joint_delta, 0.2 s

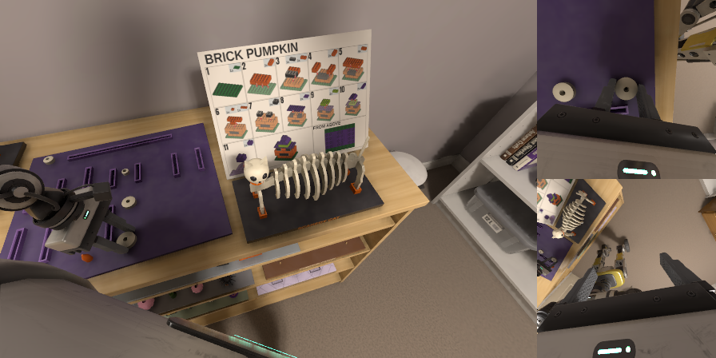R joints 168 40 -127 87 -37 115 -141, 316 -251 553, 0 0 -100, 0 -100 0, 110. L joints 73 106 -117 123 -89 40 -65, 217 375 25, 11 -32 -94, -95 -32 0, 37. Torso joints 482. Base. Head 17 53. Camera 111 21 507, 58 17 -80, 29 -96 0

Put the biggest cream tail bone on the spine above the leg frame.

L501506507505502508500464
